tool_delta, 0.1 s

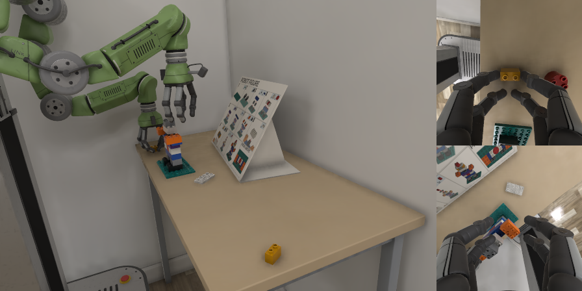R -121 168 841, -2 100 1, -32 0 -95, 50, tips 18 -33 146, 18 33 146, -18 33 146, -18 -33 146. L -283 341 1093, 0 100 0, 87 0 49, 30, tips 18 24 147, 18 -22 147, -18 -11 147, -18 11 147. Base. Camera 363, -2 31 95, 100 8 0

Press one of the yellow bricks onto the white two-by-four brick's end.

R544530510500502498501t500500500i500500500m500500500r500500500 L500500500500500500499t500500500i500501500m500505500r500495500 B500500500
